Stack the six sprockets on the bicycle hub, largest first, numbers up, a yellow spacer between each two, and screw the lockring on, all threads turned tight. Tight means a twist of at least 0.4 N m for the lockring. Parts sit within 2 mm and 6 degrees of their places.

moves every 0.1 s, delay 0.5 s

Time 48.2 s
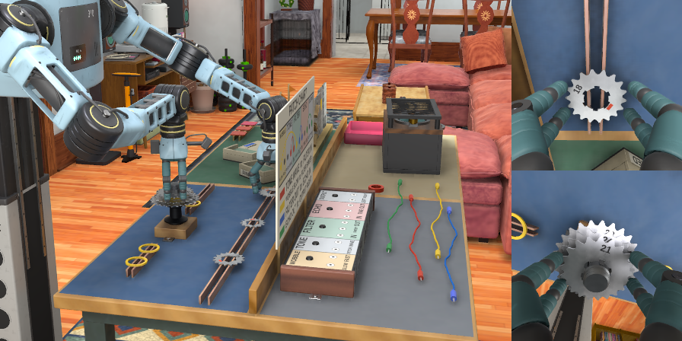C517 R450639669500600500512500401073t519455631i519545631m481545631r481454631e419588599 L511658730500600500403500523064t519541631i519461631m481461631r481541631e451578770

Ri501478498m501478499r501522499 Lt500495500i500505500m500505500r500495500
Ri501478498m501478499r501522499 Lt500495500i500505500m500505500r500495500
Ri501478498m501478499r501522499 L499498499t500495500i500505500m500505500r500495500
Ri501478498m501478498r501522499 L499494499t500499500i500500501m500501500r500499500
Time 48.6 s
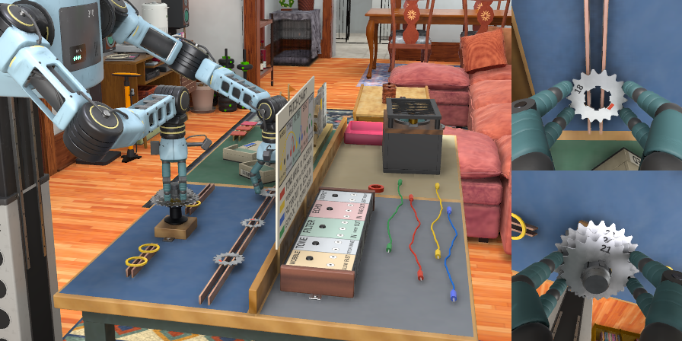C517 R450640669500600500512500401073t519455631i519545631m481545631r481454631e419588599 L511658730500600500403500523053t519535631i519466631m481465631r481536631e451578770

Ri501478498m501478498r501522499 L499487499t500495499i500508499m500508499r500492499
Ri501478498m501478499r501522499 L499478499t500490498i500516497m500516497r500484497
Ri501478498m501478499r501522499 L499478499t500485496i500522494m500522494r500478495
Ri501478498m501479499r501522499 L499484500
Ri501478498m501478498r501522499 L499492500
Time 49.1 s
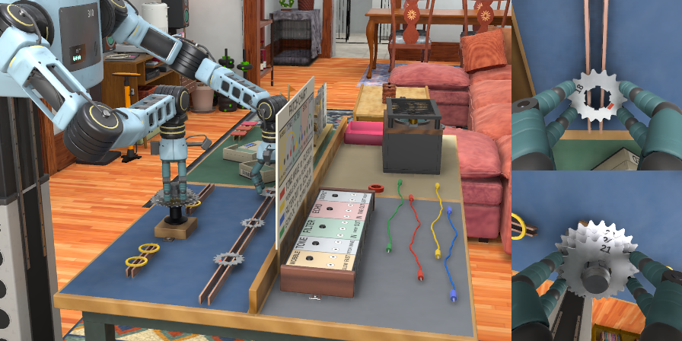C517 R450640669500600500512500401073t519455631i519545631m481545631r481454631e419588599 L510658730500600500403500523048t519532632i519468631m481468631r481533631e451578771

Ri501478498m501478498r501522499
Ri501478498m501478499r501522499
Ri501478498m501479499r501522499
Rt499510500i501484499m501484499r501517500
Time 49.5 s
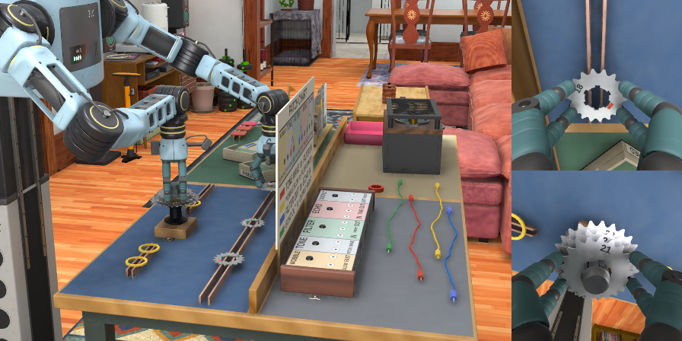C517 R450640669500600500512500401073t519455631i519545631m481545631r481454631e419588599 L510653730500600500403500523048t519532631i519468632m481468631r481533631e451576772

Rt500504500i500494500m500495500r500506500
R499499499t500499500i500501500m500501500r500499500
Rt500497500i500503500m500503500r500497500
R499496499t500495500i500505500m500505500r500495500
R499485499500498500500t500495500i500506500m500506500r500495500
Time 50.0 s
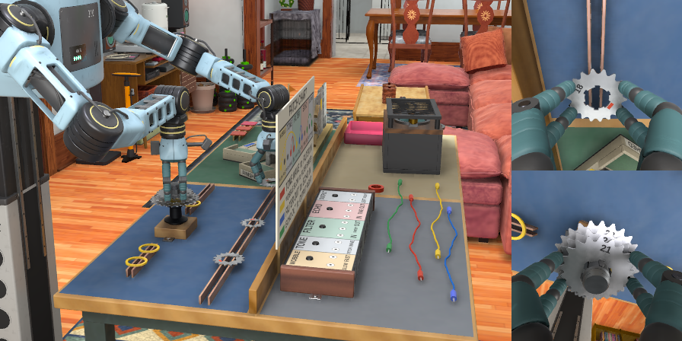C517 R450640669500600500512500401074t519455631i519545631m481546631r481453631e419588599 L510651730500600500403500523048t519532631i519468632m481468631r481533631e451575773

R498473498500495500500i500504500m500503500r500497500
R495470488500489500500t500499500r500499500
R491475475500484500500r500501500
R488486463500479500500
R486494455500476500500
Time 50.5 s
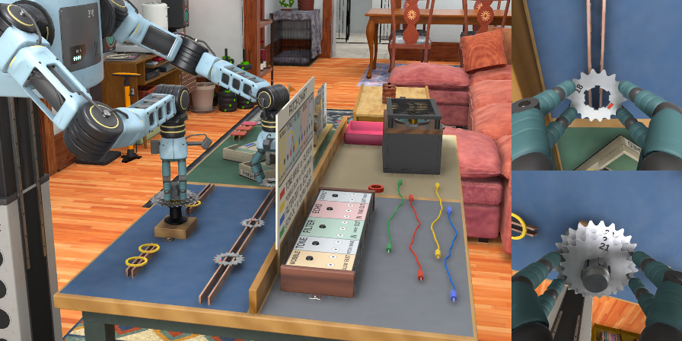C517 R450638669500600500512500401084t519449631i519550631m481550631r481449631e419587599 L510651730500600500403500523048t519532631i519468632m481468631r481533631e451575773

R485500452500475501500e476486458
R484503451500475501500
R484506452499475501500
R485509453499475500500
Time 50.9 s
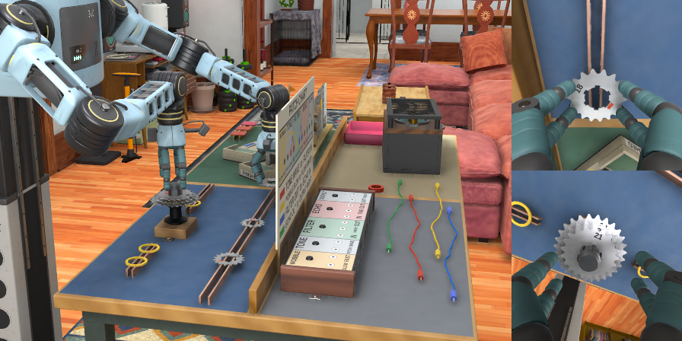C517 R449630664501600500526500404087t519448631i519552631m481552631r481448631e419583593 L511651730500600500403500523048t519532631i519468632m481468631r481533631e451575773

R486513454499475500500
R486516455500475500500
R486520456500475500500
R487524457500475500500
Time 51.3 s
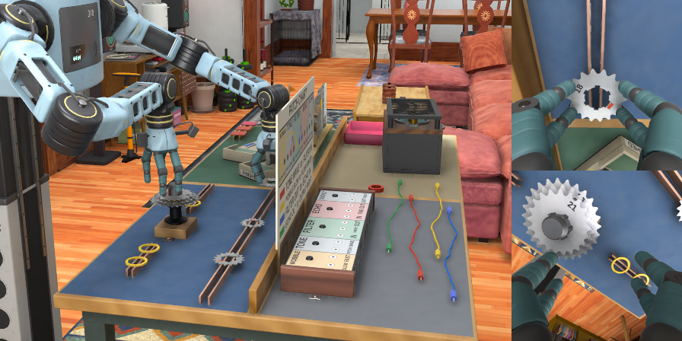C517 R444630649500600501552500414087t519448631i519552631m481552631r481448631e411579579 L510651730500600500403500523048t519532631i519468632m481468631r481533631e451575773

R487526458500475500500
R488527459500475500500
R488529461499475500500
R489530464499475500500
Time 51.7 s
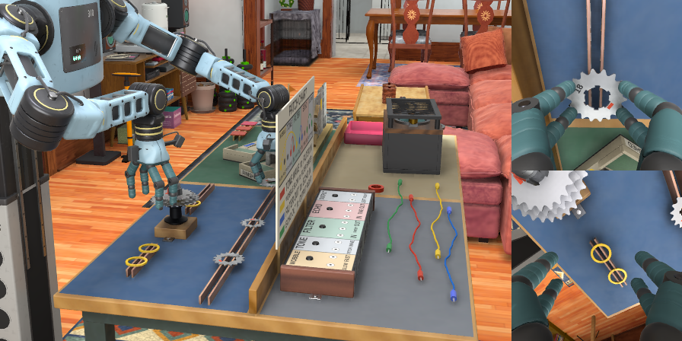C517 R440634634500600500573500432087t519448631i519552631m481552631r481448631e400573569 L510651730500600500403500523048t519532631i519468632m481468631r481533631e451575773

R491531473499477500500
R494529482500481500500
R496521491500487500500
R498512496
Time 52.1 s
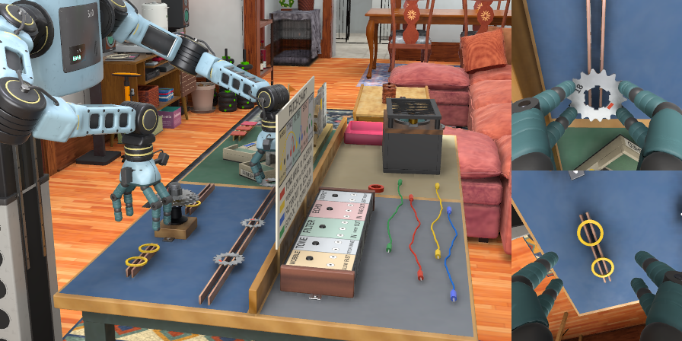C517 R437642621500600501589500454087t519448631i519552631m481552631r481448631e391568563 L510651730500600500403500523048t519532631i519468632m481468631r481533631e451575773

hold
hold
hold
hold
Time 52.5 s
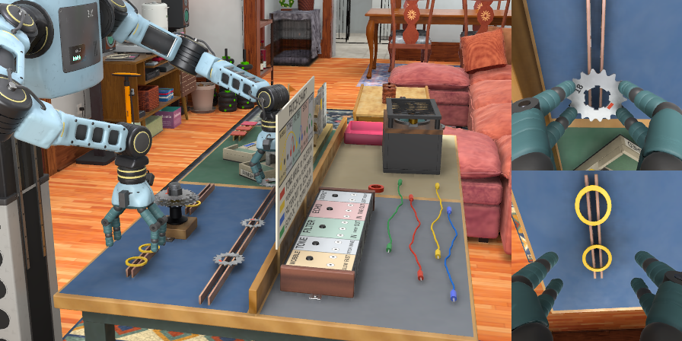C517 R435651614500600500597500475087t519448631i519552631m481552631r481448631e387568562 L510651730500600500403500523048t519532631i519468632m481468631r481533631e451575773

hold
R500501501
R500501502
hold
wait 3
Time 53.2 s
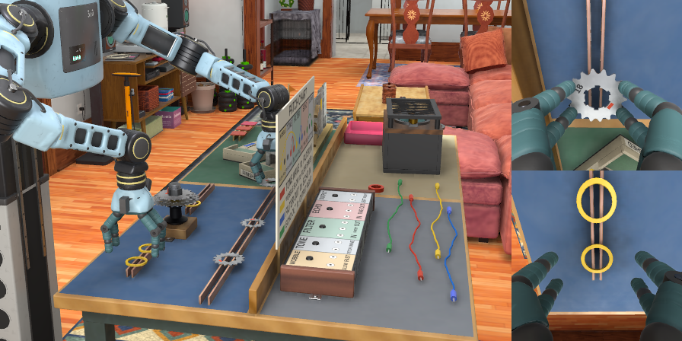C517 R434652614500600500597500477087t519448631i519552631m481552631r481448631e387568562 L510651730500600500403500523048t519532631i519468632m481468631r481533631e451575773

Rt500499500i500501500m500501500r500499500
Rt500496501i500504501m500504501r500496501
Rt500491501i500509501m500509501r500490501
Rt500488500i500512500m500512500r500488500
Rt500490499i500510499m500510499r500490499
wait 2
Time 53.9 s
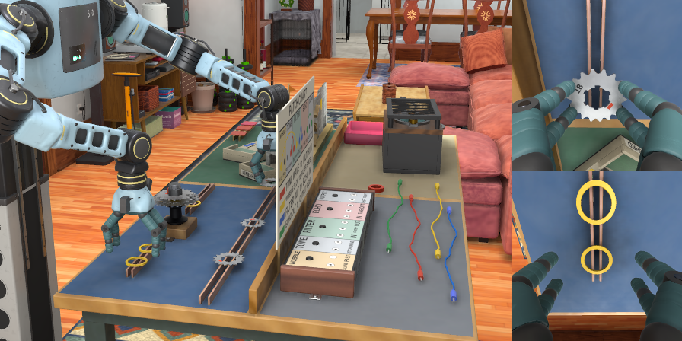C517 R435652614500600500597500477088t519448631i519552631m481552631r481448631e387568562 L510651730500600500403500523048t519532631i519468632m481468631r481533631e451575773

hold
Ri500501500r500499500
R499502500t500513500i500488500m500488500r500513500
R499505500r500513500
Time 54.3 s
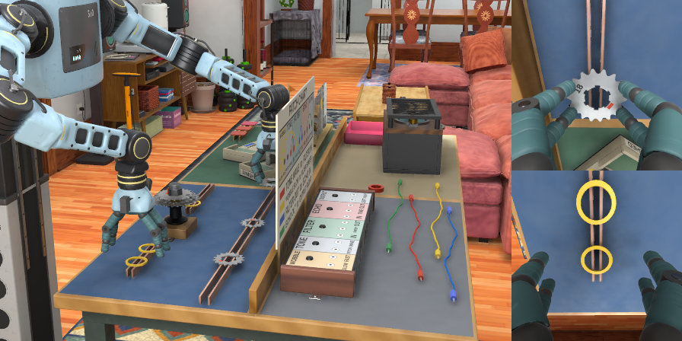C517 R435652614500600500597500477112t519435631i519564631m481564632r481436631e387568562 L510651730500600500403500523048t519532631i519468632m481468631r481533631e451575773

R499508500t500512500i500488500m500489500r500512500
R499510500t500511500i500489500m500490500r500511500
R499511500t500512495i500489497m500490499r500511496
R499511500t500512491i500489493m500490495r500511492
R499511500t500517482i500487486m500490489r500515485
